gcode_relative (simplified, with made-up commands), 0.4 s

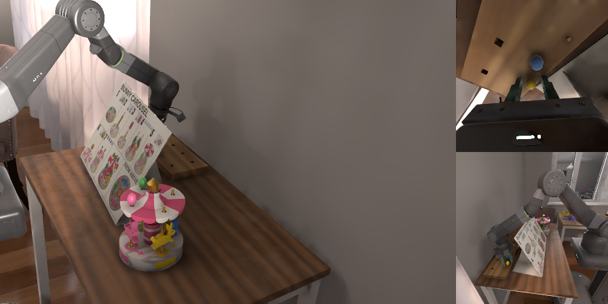R 650 171 840, -16 16 -97, -73 -69 1, 40. Base. Camera 10 -1172 1570, 53 72 -45, 83 -55 10

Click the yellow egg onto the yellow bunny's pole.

G91 G1 X-0.2 Y0.1 Z-0.3 A0.0 B-0.2 C0.0 S1.8
